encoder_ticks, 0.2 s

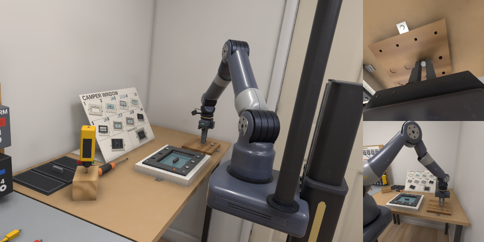R joints 53 54 77 0 49 -54, 368 -406 34, 0 0 -100, 2 -100 0, 14. Torso joints 532. Base. Camera -28 899 481, 37 -90 -25, -91 -40 11
2648,2667,2928,2046,2600,1438,14,532,0,0,2048

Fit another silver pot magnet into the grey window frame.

2650,2659,2928,2047,2609,1436,0,532,0,0,2048
